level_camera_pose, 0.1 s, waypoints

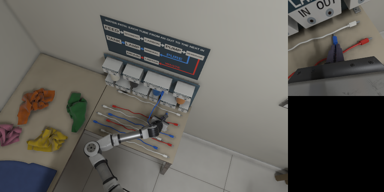R 123 1509 502, 36 72 59, 85 0 -52, 5. Base. Camera 1535, -1 91 40, 100 1 0
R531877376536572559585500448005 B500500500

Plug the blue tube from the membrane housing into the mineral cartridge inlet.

R532861373536572559585501447000
